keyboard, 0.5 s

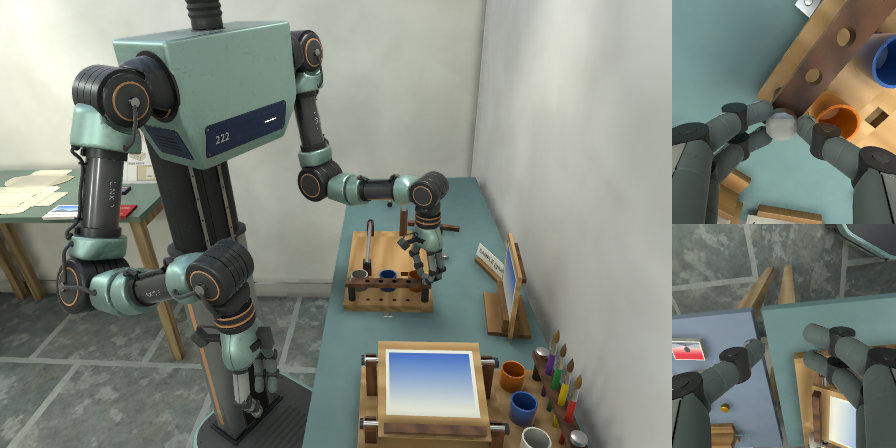R -156 575 496, 10 99 -5, 17 3 99, 29, tips 0 -24 146, 12 23 146, -12 23 146. L 183 666 927, -1 100 1, -46 -1 89, 16, tips 0 17 145, 12 -16 146, -12 -16 146. Base. Camera 767, -3 48 88, 100 6 0

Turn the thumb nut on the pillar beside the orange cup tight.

L> d3 e60 x15 thumb 0 -3 0 index 0 4 -1 middle 0 3 -1
